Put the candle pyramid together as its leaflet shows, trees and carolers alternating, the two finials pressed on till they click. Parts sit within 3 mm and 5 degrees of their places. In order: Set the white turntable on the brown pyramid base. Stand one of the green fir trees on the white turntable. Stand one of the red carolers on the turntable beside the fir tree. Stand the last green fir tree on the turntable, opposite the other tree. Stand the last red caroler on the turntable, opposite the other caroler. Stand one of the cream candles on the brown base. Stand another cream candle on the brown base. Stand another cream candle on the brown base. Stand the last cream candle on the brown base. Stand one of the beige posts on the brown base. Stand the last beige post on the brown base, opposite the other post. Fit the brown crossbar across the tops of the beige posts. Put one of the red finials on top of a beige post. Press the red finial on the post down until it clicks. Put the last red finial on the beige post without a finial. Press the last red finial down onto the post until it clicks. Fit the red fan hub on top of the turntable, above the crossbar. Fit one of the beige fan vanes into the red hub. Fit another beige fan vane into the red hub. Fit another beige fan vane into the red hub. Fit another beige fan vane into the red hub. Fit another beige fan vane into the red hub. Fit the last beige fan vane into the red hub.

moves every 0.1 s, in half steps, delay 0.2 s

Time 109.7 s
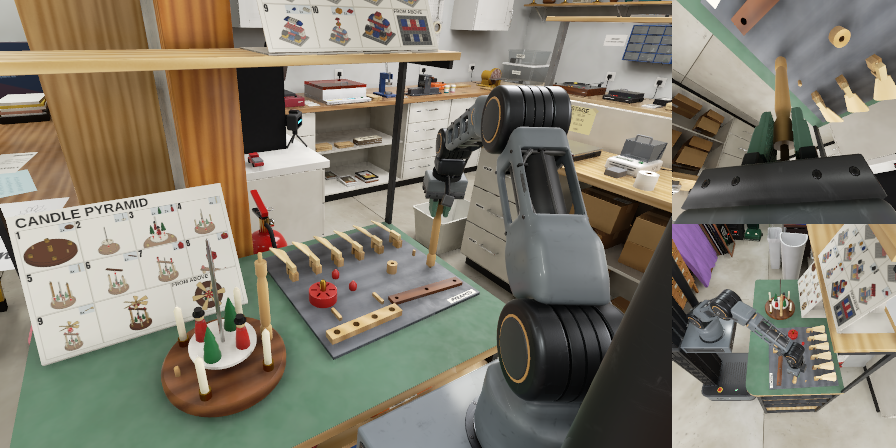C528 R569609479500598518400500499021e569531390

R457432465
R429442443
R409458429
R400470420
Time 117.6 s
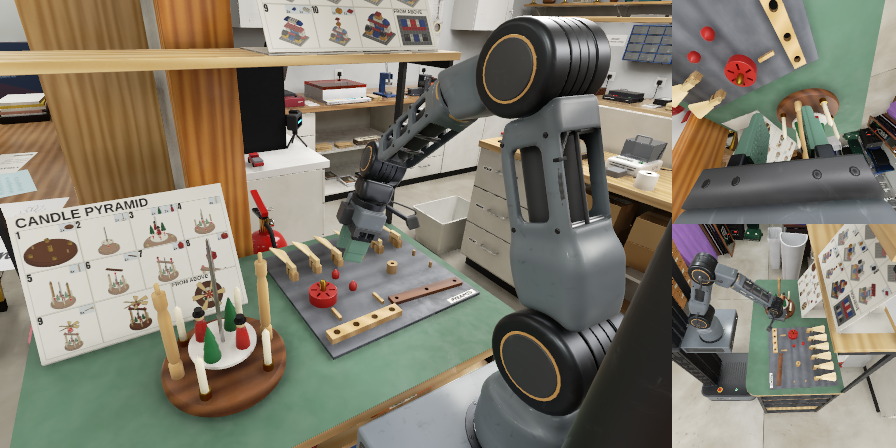C528 R513609421470595491527500404042e555512363

R600550563501482502500
R602554562500488500500
R599558559500492500500
R598562557
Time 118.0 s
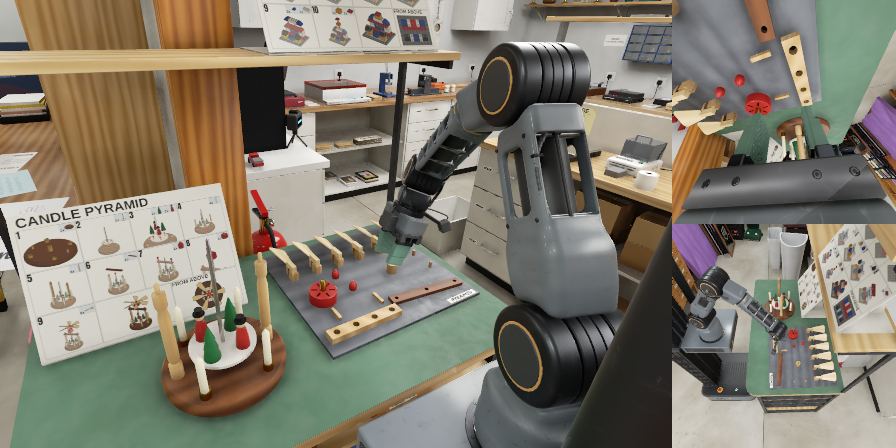C528 R536620435469594486540500408042e561520378

R598564557
R598568555
R586568547
R567564537
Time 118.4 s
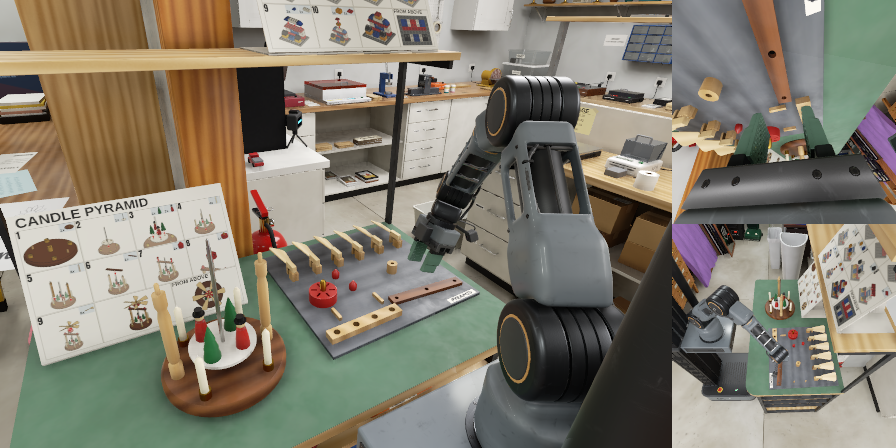C528 R558634447469594486542500409042e571532391

R546556525
R520542514
R504526505
hold
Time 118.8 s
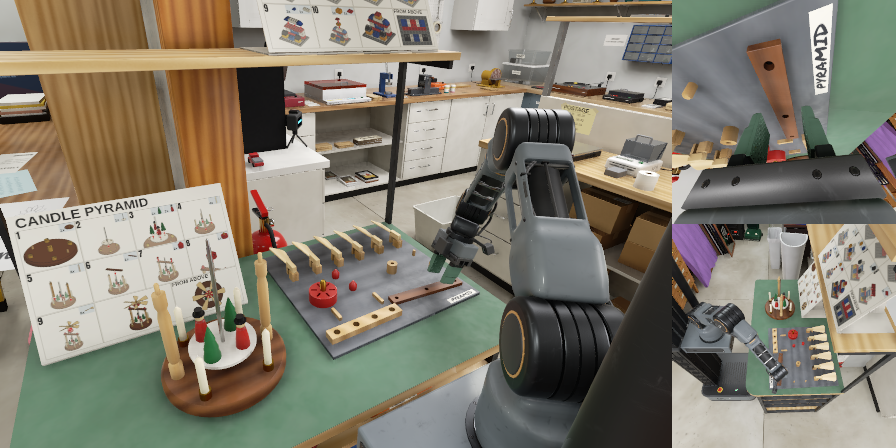C528 R569646453469594486542500409042e577542398

R498502501
hold
hold
R501506502
R501514502500502500500
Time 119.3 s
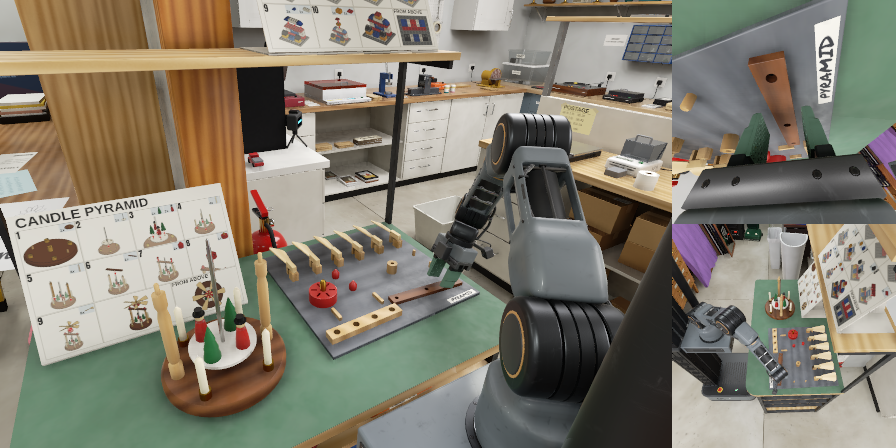C528 R569648453469594486542500409042e577543399

R501518502
R500516500
R500510500
hold
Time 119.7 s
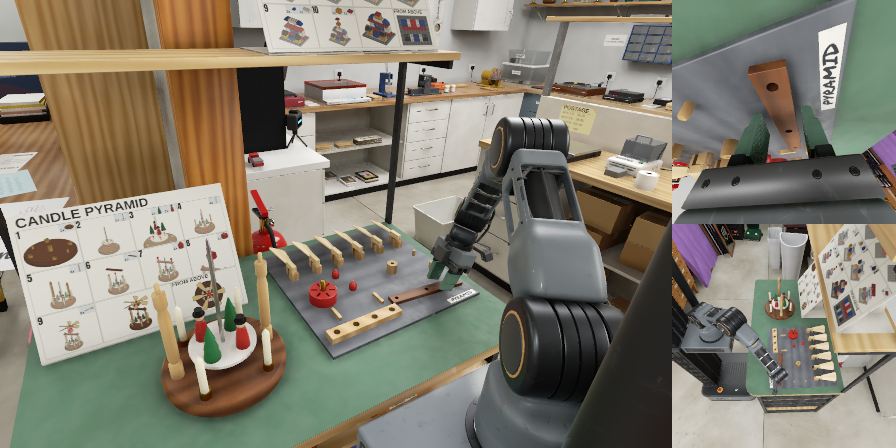C528 R569651453469594486541500409042e577545400

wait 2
R500498500500500500476
hold
R500500500
hold
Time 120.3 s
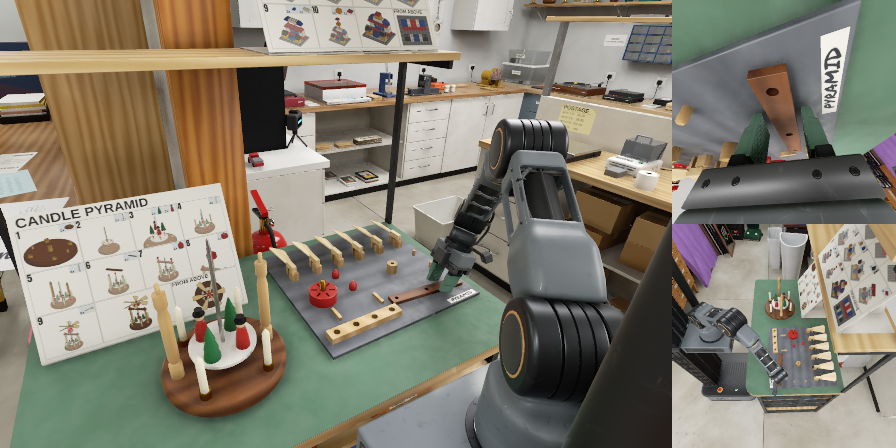C528 R569651453469594486541500409042e577545400

hold
hold
hold
hold
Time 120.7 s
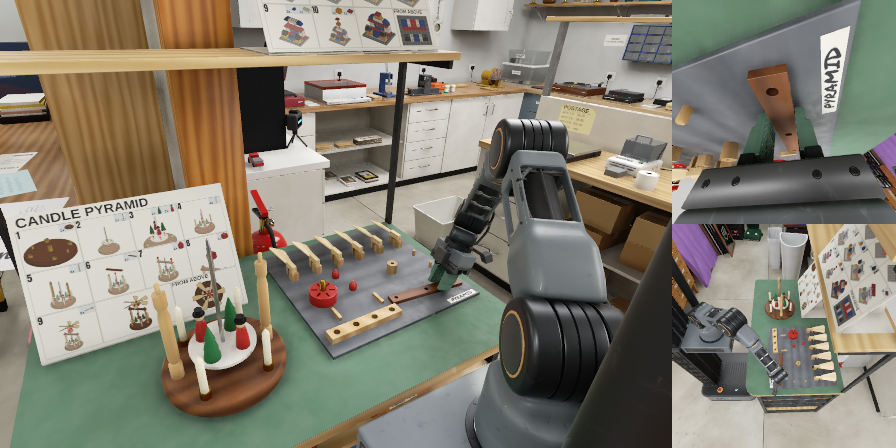C528 R569651453469594486541500409027e577545400

R500494500
R499482498
R489464493
R468452484
R450444476
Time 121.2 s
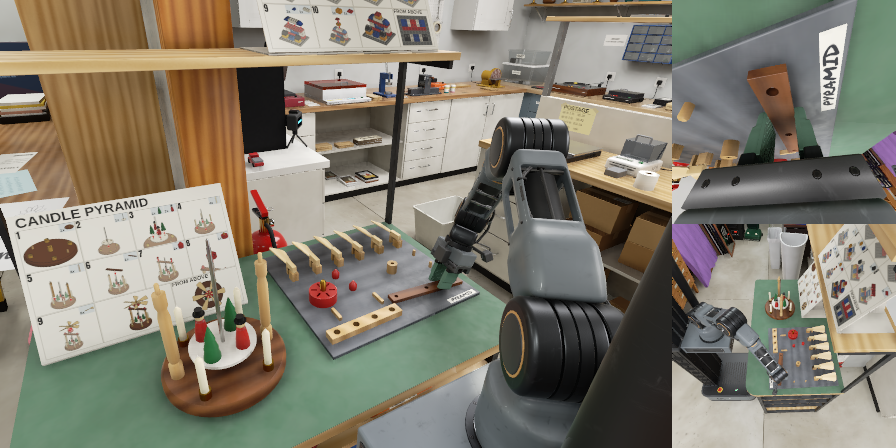C528 R569649453469594486541500409027e576542398

R439440469
R446450471
R462466478
R481484488
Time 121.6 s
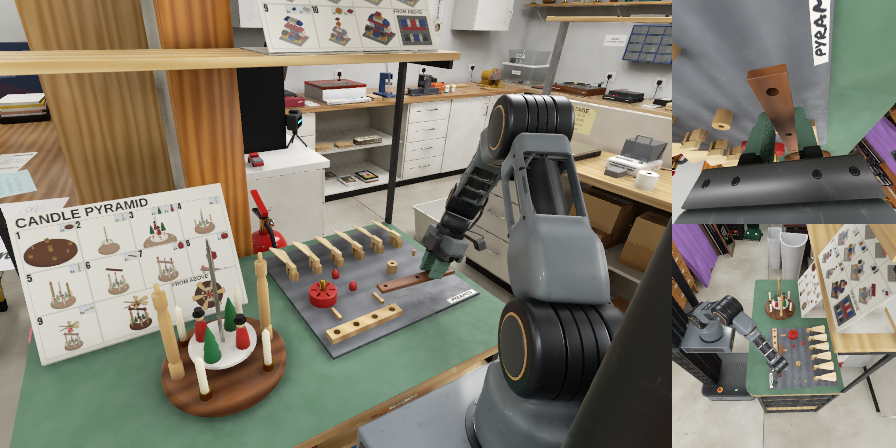C528 R557636448470594487541500409027e570532391

R492494496
hold
hold
hold
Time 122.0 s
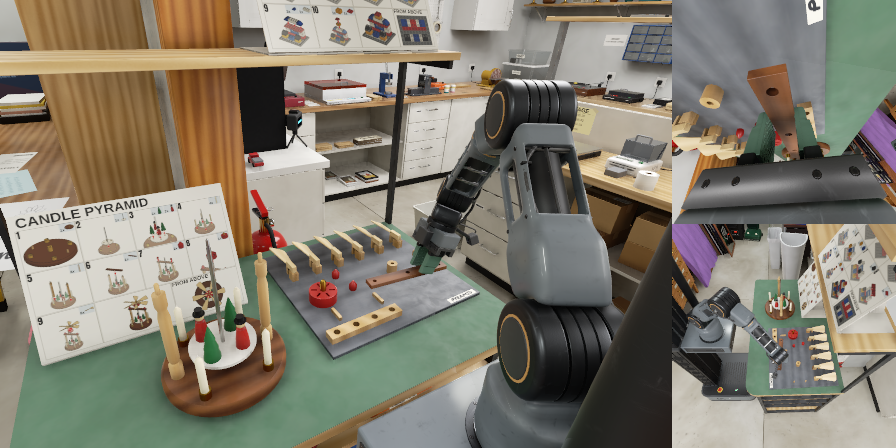C528 R554633445469594486541500409027e569530389

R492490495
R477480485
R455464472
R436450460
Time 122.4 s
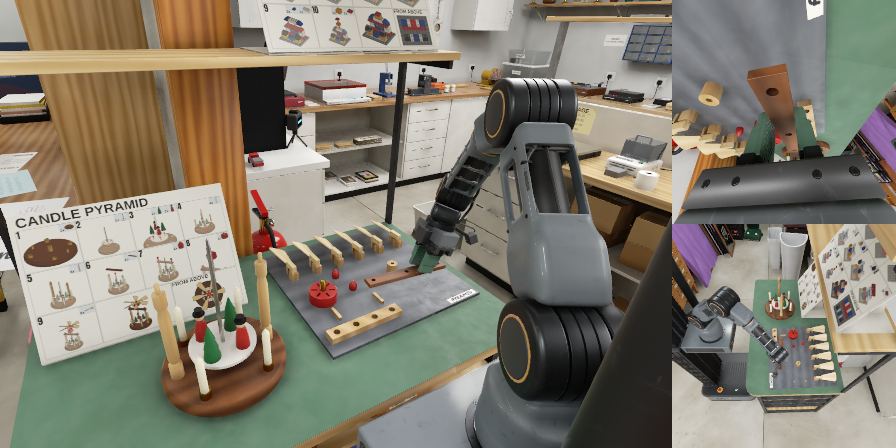C528 R550630443469594487541500409027e568528387

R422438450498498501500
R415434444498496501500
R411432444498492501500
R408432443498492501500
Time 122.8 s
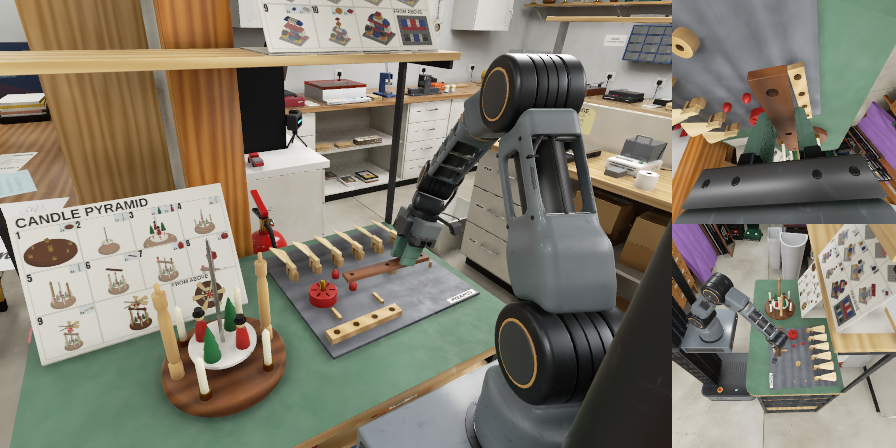C528 R535618434470594486542500409028e561519376

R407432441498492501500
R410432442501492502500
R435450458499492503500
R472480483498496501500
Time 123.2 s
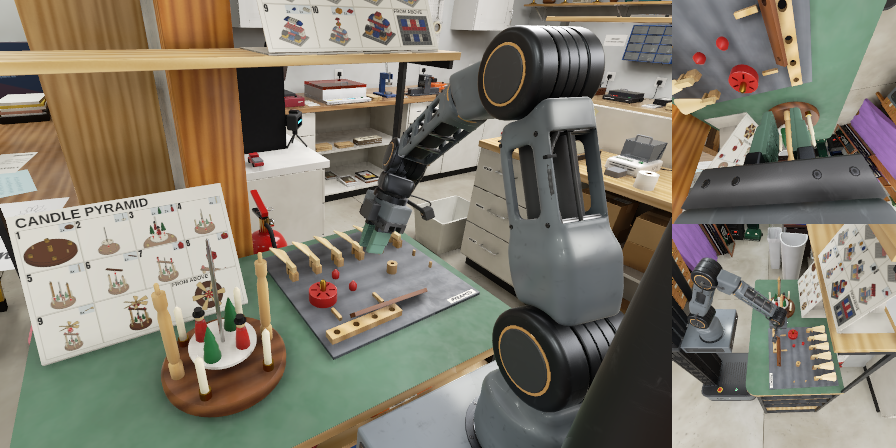C528 R515603421471594485548501412018e556512362

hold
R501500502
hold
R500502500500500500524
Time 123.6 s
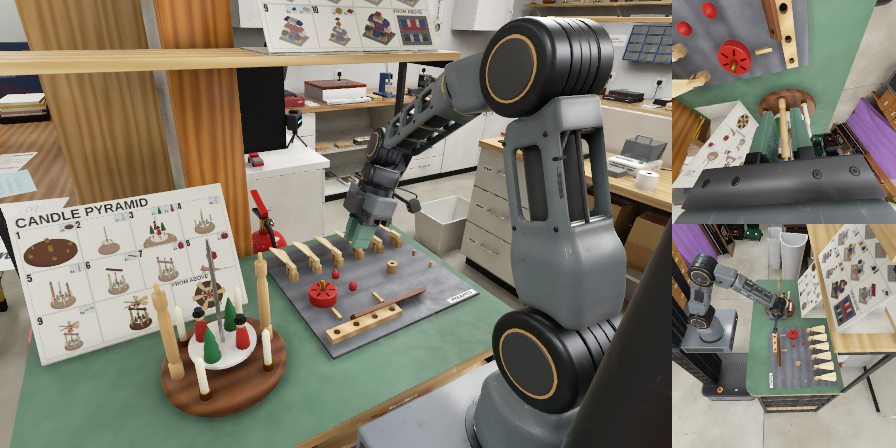C528 R511601419471594483549500413018e555511360

R508510505
R520522514
R542546527502500495500
R562568541507500489500
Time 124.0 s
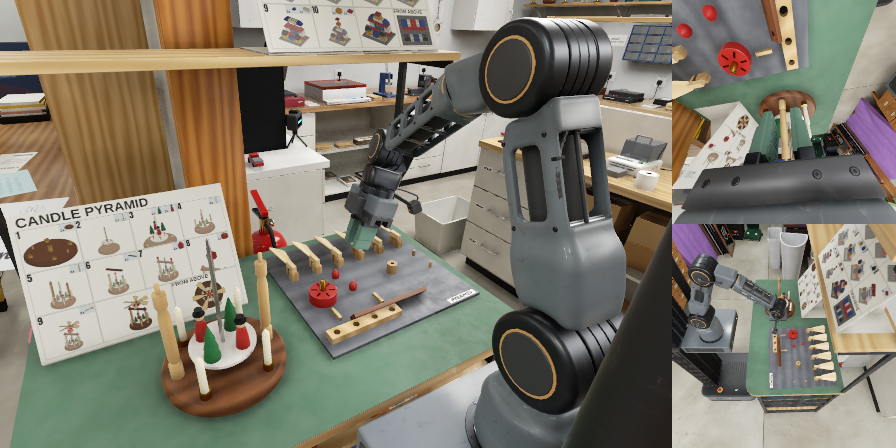C528 R513603420471594483549500413027e555512362

R577580550512500481500
R585586556514498475500
R590588558515498473500
R589588556518498474500
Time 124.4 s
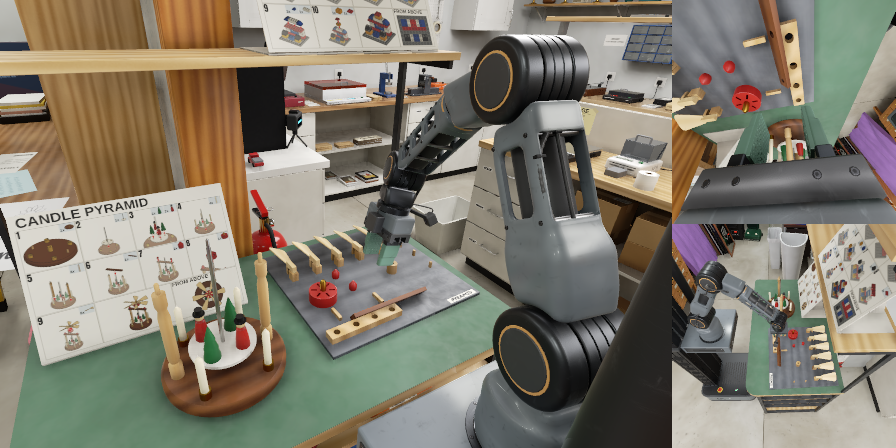C528 R529620430483598490550500413042e556517373

R578580548516500479500
R561570537511500485500
R536554523
R516540509502500495500
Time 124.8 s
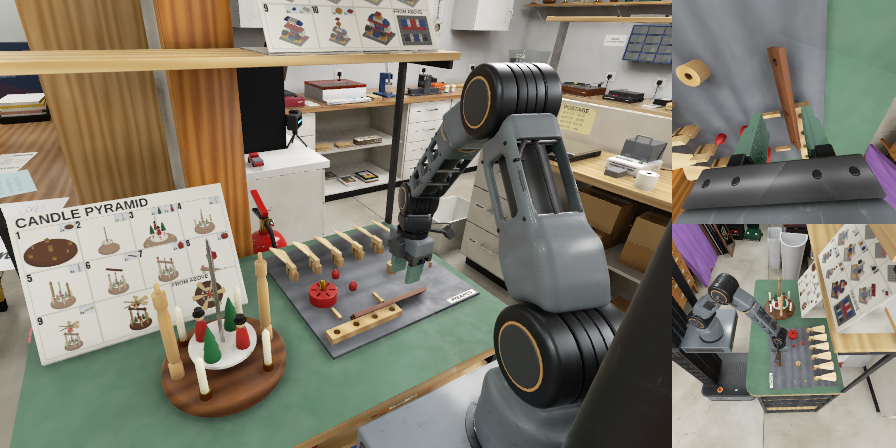C528 R546638441498600500550501414042e558526384

R503520501
hold
R500500500
hold
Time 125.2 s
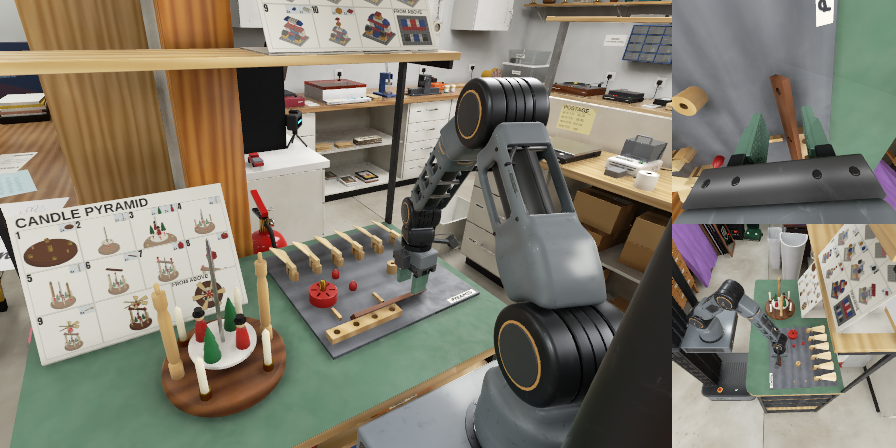C528 R548643442500600501550500414042e558529388

hold
R500508500
R500516500
R500530500
R500540500
R500536500
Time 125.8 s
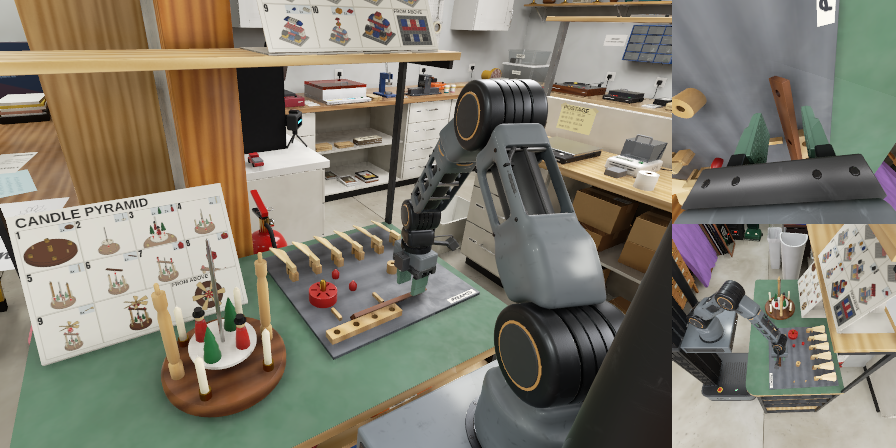C528 R548646442500600501550500414042e558531390

R500524500
R500512500
hold
hold
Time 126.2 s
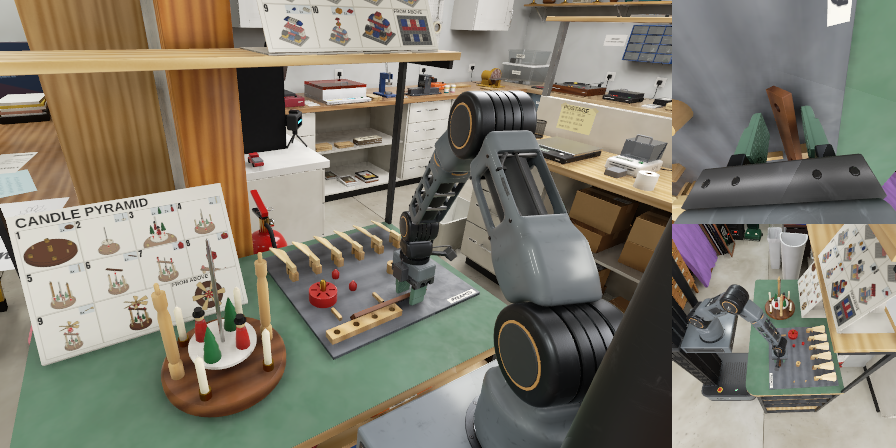C528 R548652442500600501550500414042e557535393

hold
R500498500500500500464
hold
R500500500
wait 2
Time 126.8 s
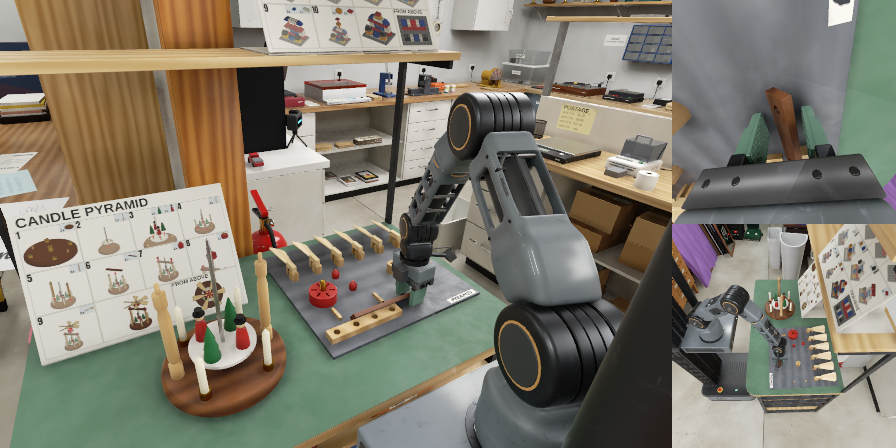C528 R548653442500600501550500414038e557535393

hold
hold
hold
R500496500
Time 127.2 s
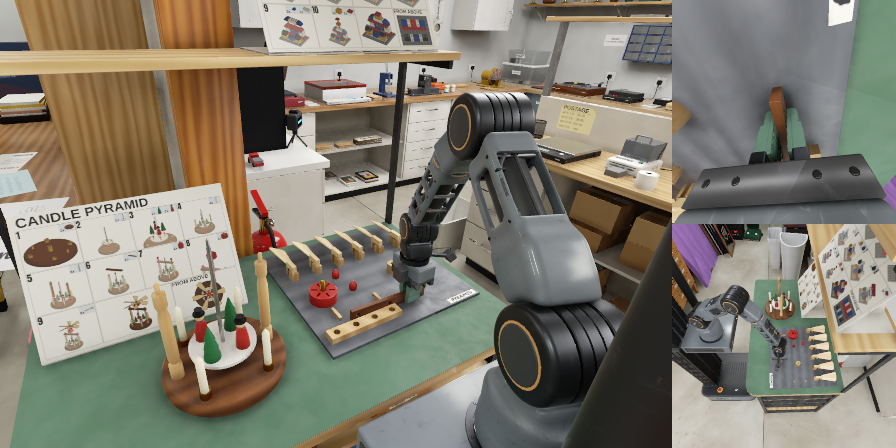C528 R548653442500600501550500414010e557535393

R501490502
R506488504501500502500
R514488508
R525490516
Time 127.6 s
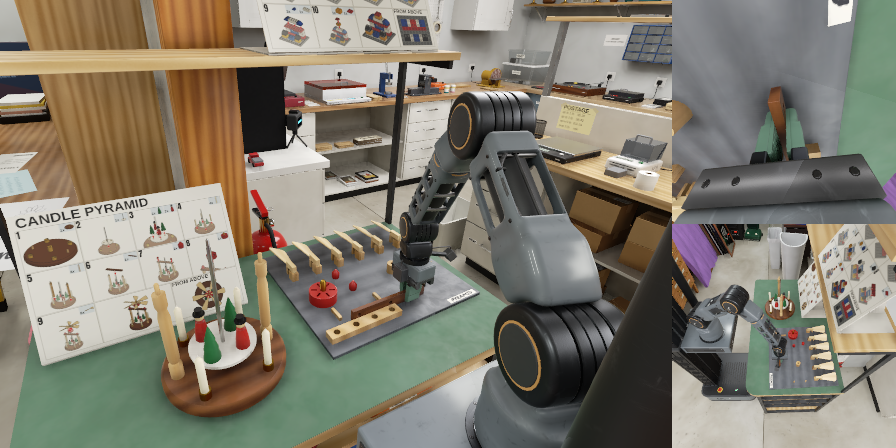C528 R548651442500600501550501414009e558534392

R541494525
R555498533
R563498538
R567500541
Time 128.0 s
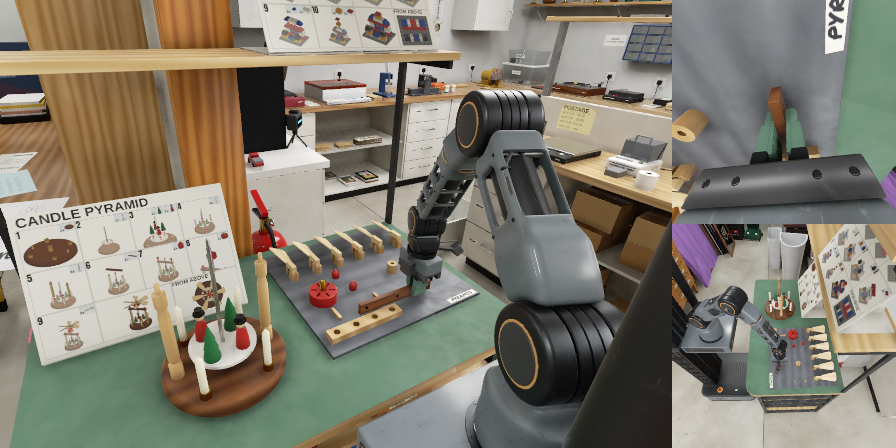C528 R557650447499600501550501414009e563535393

R564502540
R556504535
R544506526
R530508517
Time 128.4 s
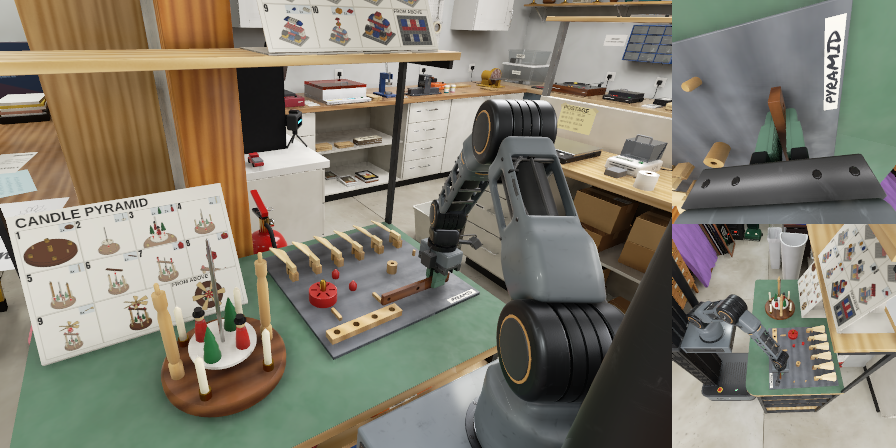C528 R569650455499600501550501413009e570539397

R517510511
R507510506
R503506501
hold
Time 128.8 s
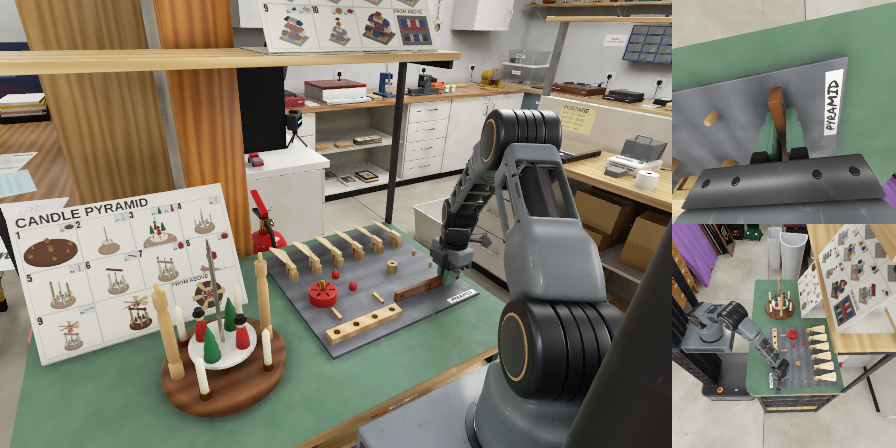C528 R575652459500600501550501414009e572542399

hold
R500500500500500500533
hold
hold
hold
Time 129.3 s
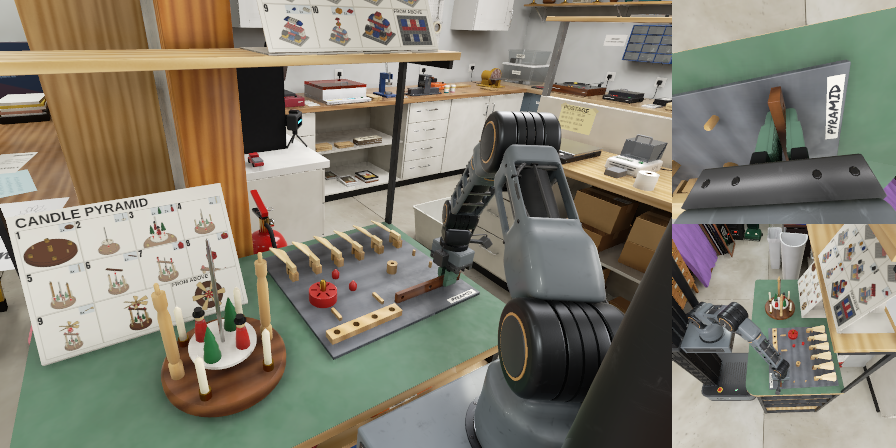C528 R575652459500600501550501414009e572542399

hold
hold
hold
hold
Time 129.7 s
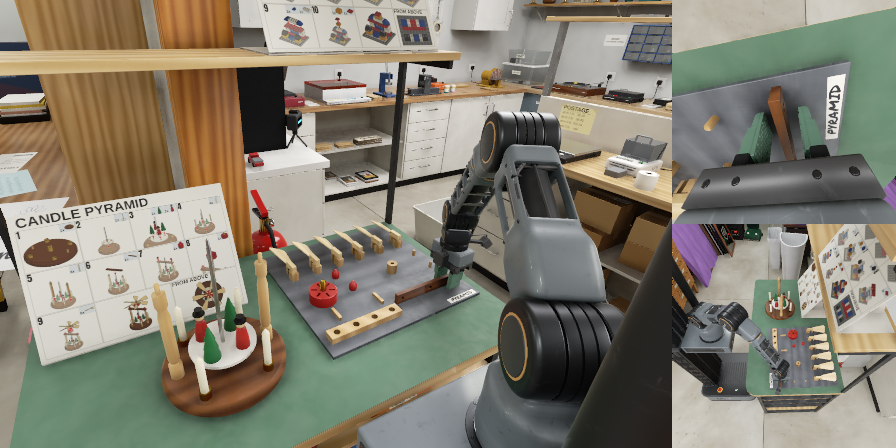C528 R575652459500600501550501414042e572542399

R500498500
R501492497
R502484495
R507482489
R510482486
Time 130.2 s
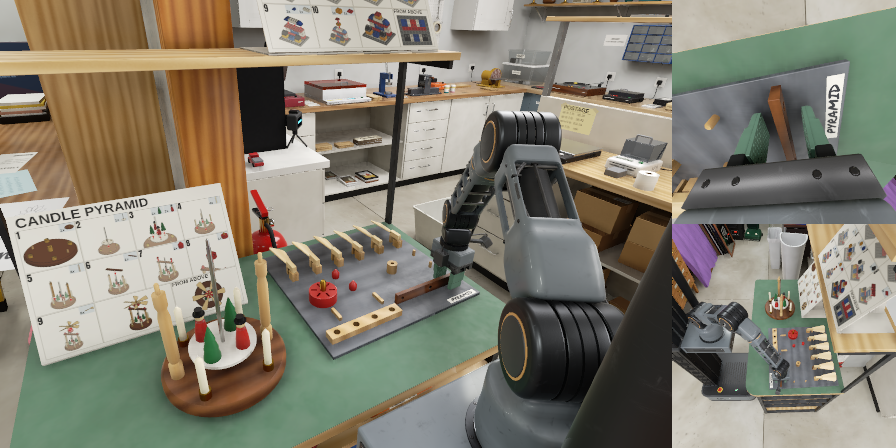C528 R576651458500600501550501414042e572541398

R509488484
R509494484
R510498486
R510498486
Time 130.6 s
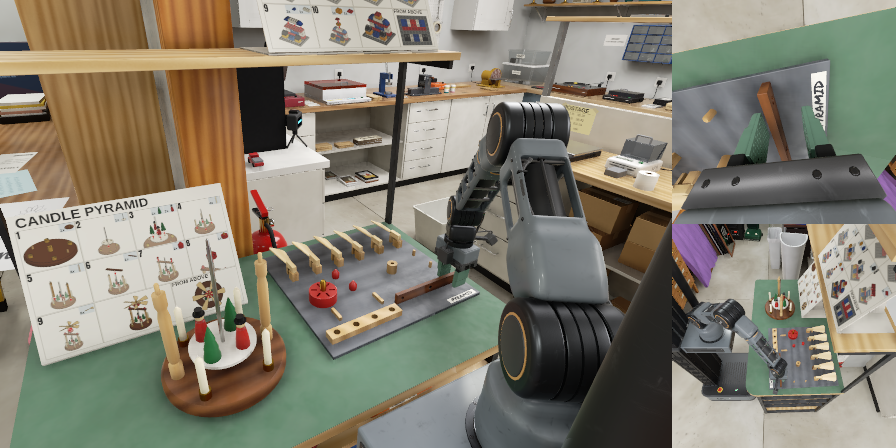C528 R577648455500600501550501414042e573537395

hold
R501498497
hold
hold
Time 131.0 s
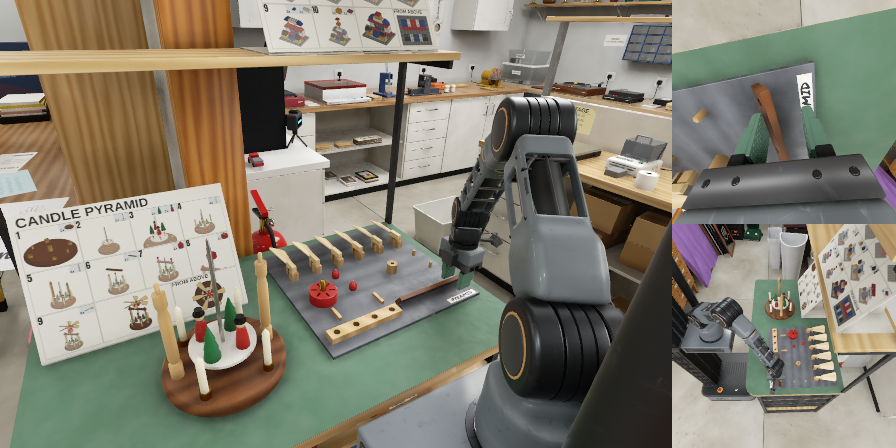C528 R579648453500600501550501414042e574536394

R496500500497500503500
R491500499495500510500
R489500498490500519500
R483500496484502525500
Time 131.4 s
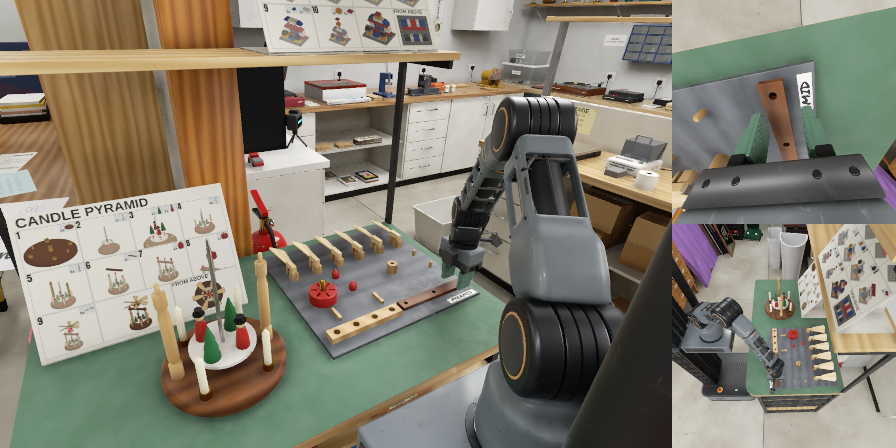C528 R578647453498600500550501414042e574537395

R479500495482502526500
R479500495484500525500
R486500497489500521500
R491500499493500515500
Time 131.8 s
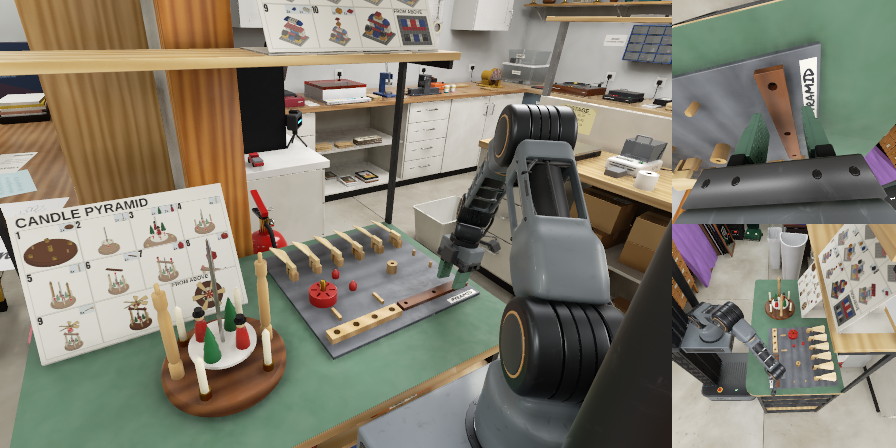C528 R574647452478597487549500413042e577541397

R496500500496500508500
hold
hold
R502506499
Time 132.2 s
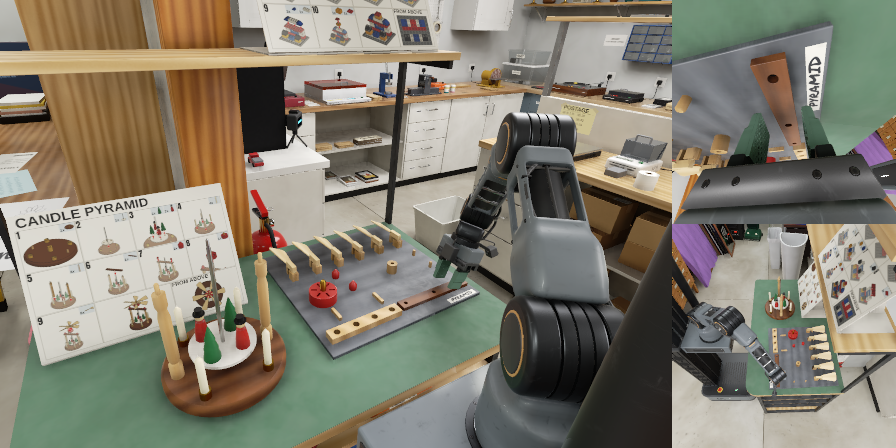C528 R573647451471594484549500413042e578543398

R501514497
R500518500
R500516500
R500510500498498501500
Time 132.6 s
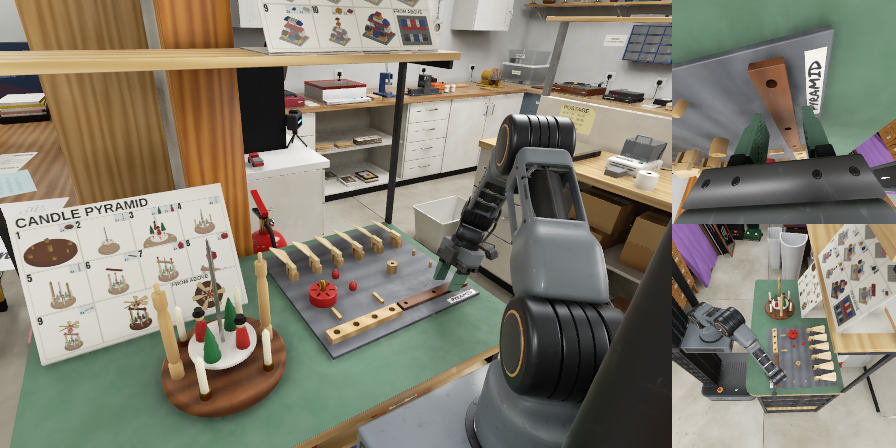C528 R573650451471594484549500413042e579544399

hold
hold
R500500500500500500476
hold
hold
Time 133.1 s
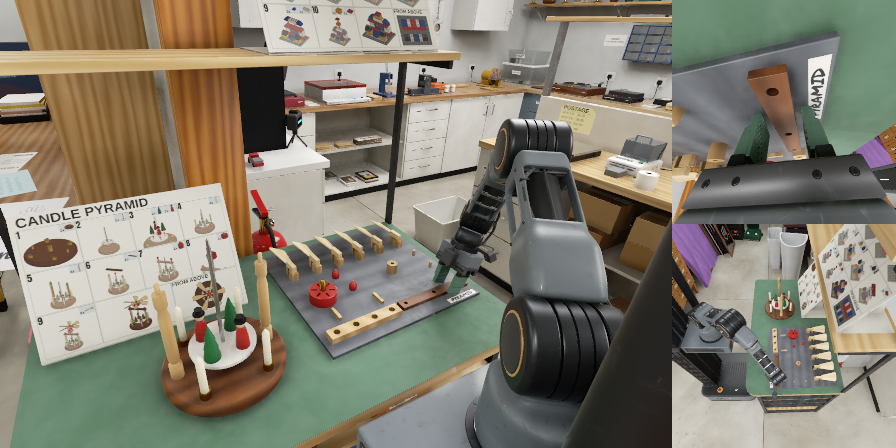C528 R573651451471594483550500413042e579545400

hold
hold
hold
R500498500
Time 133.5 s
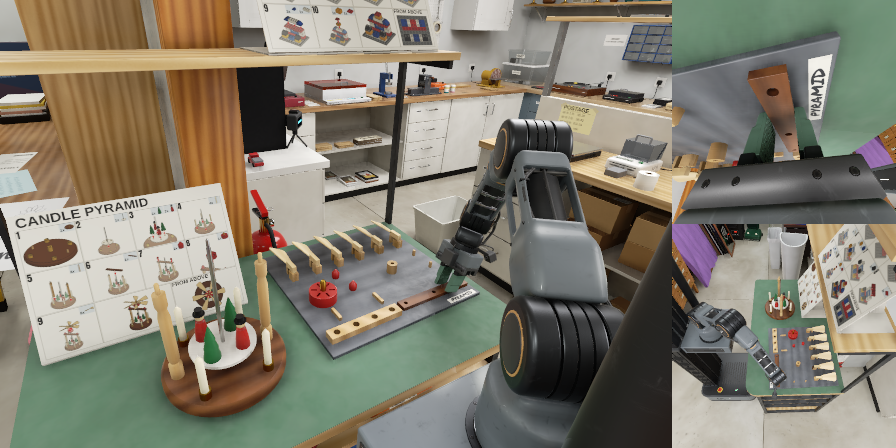C528 R573651451471594483550500413027e579545400

R499486498
R497472497
R479458491
R461446482
R448440475
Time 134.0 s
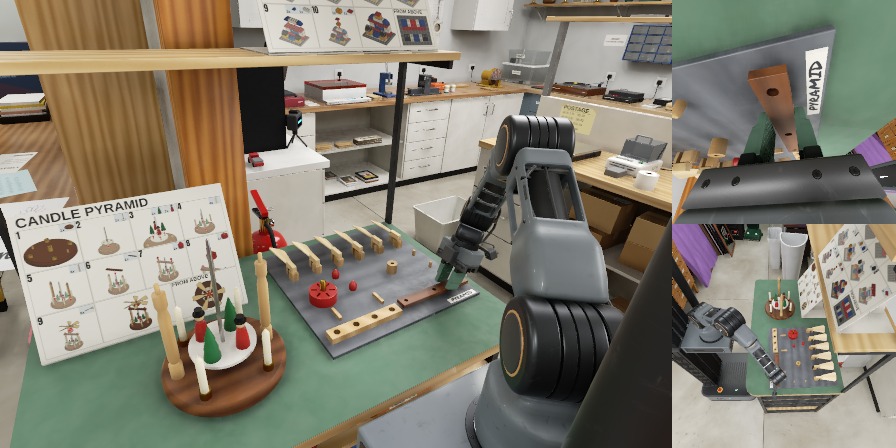C528 R572647451471594483550500413027e577541397

R446444469500498500500
R456458474
R472474483498498501500
R489488493
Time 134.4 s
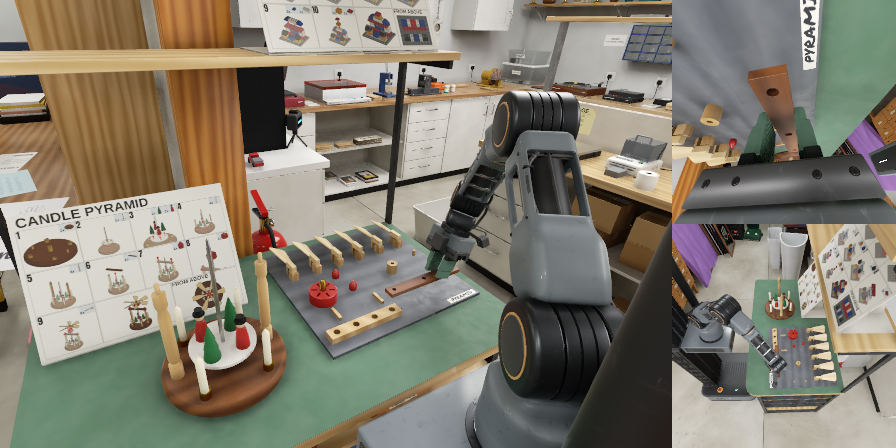C528 R561635445471594484551500414027e571531390

hold
hold
hold
R489494493
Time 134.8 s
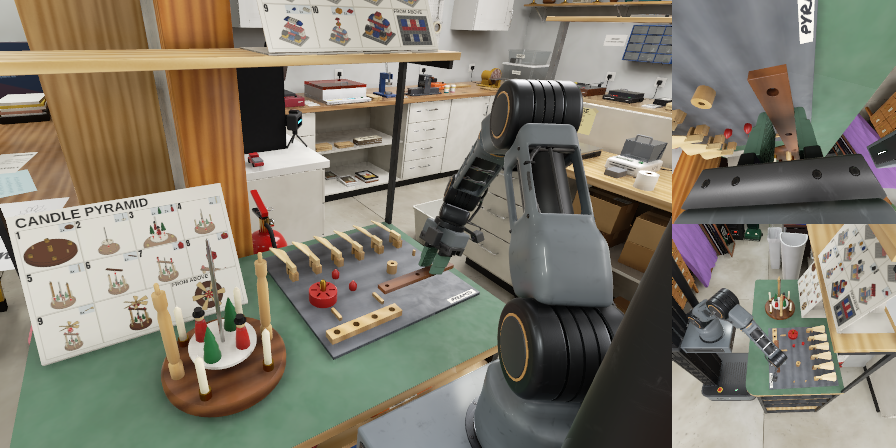C528 R559633444471594482551500414027e571530389

R474484486
R450468474
R430456460
R413446451
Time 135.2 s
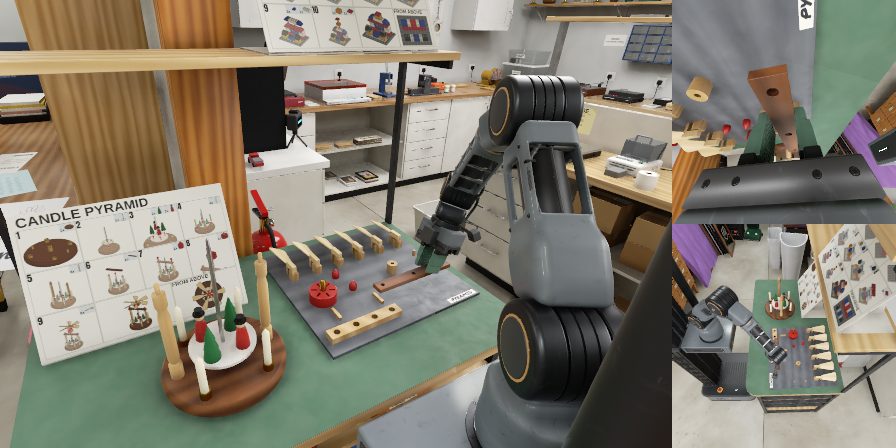C528 R553629440471594483551500414027e568526386

R406442448501498502500
R400438446
R400438444498498501500
R400438444498498501500
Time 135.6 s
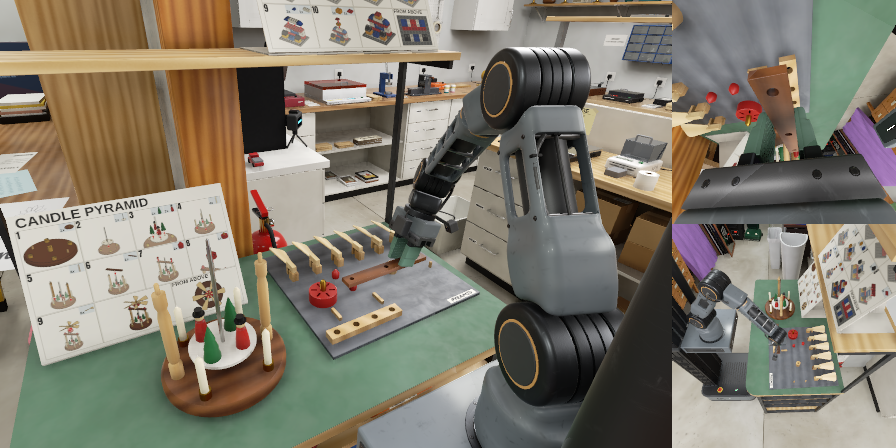C528 R532617429471594483552501415027e560517373

R402438445499498503500
R404438444499498503500
R402436443498496501500
R404434442
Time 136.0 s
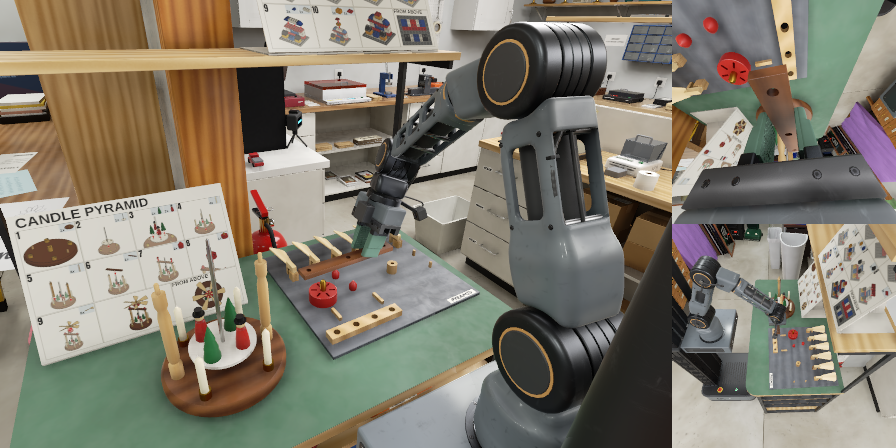C528 R511603417471594483553501415027e555511360

R404434444
R406434443499498503500
R402432445
R398434451
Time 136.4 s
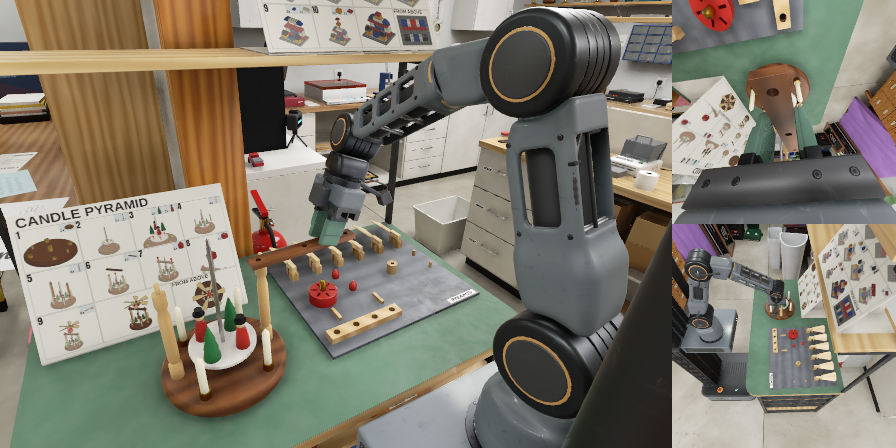C528 R490589404471594482555500416027e552509352

R395442458
R393454472
R401468482
R424486490
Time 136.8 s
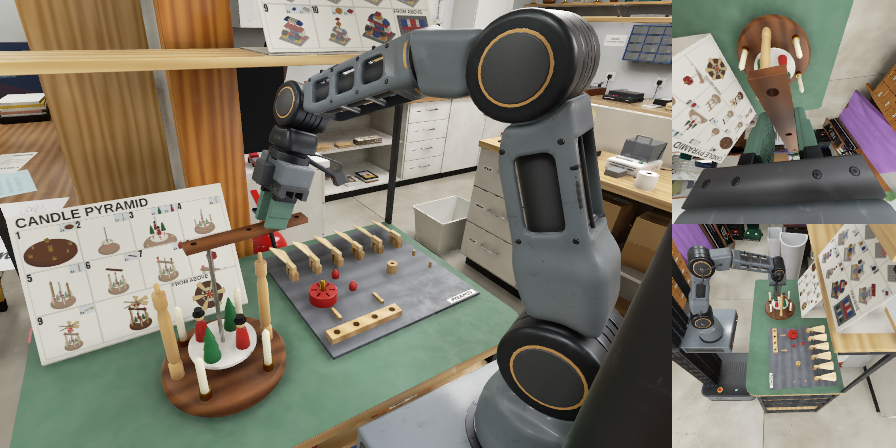C528 R467576395471594482555500416027e545511351

R452502497
R479516501
R494522502
R500514500
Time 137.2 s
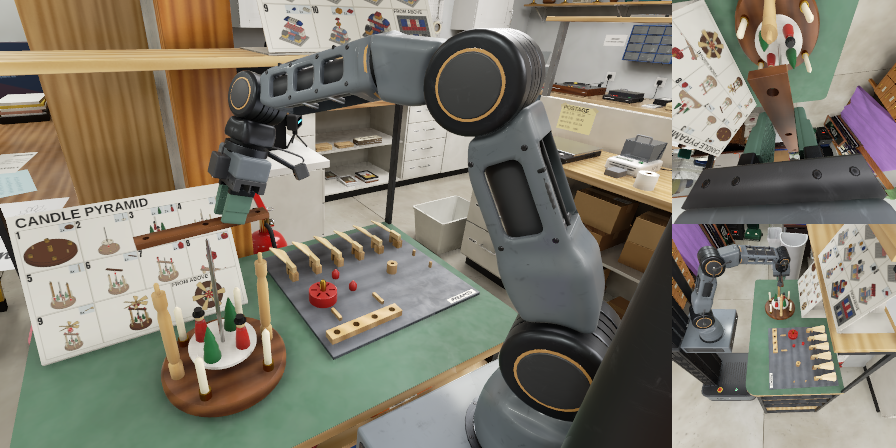C528 R456576394471594481555500416027e538514354

hold
hold
R501500502
hold
hold
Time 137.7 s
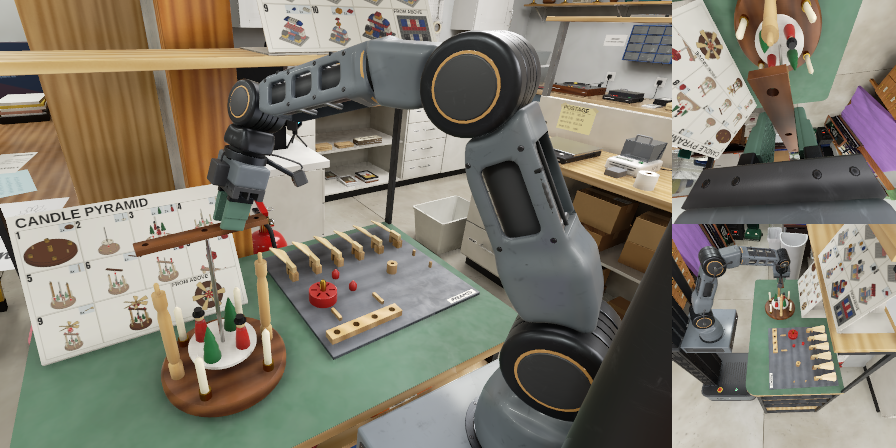C528 R456578394471594481555501416027e537514354

R503502501
R503504503501500497500
R503510503
R501516502
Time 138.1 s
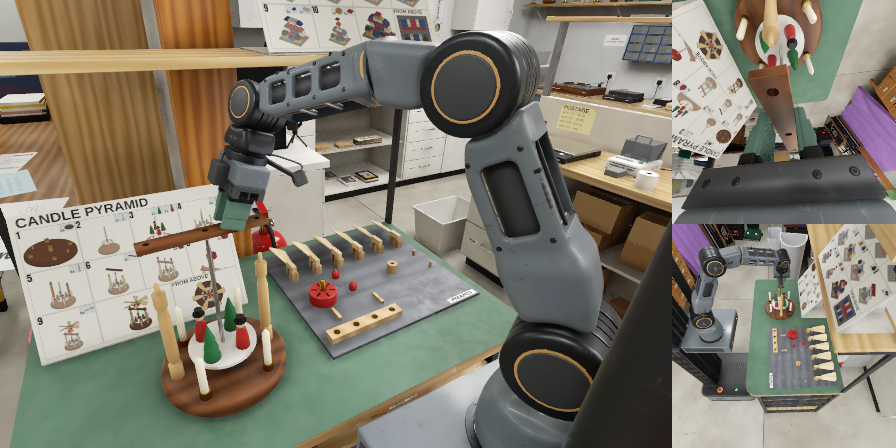C528 R456578394471594482555500416027e537515355

R500522500
R500526500
R497532499
R497536499
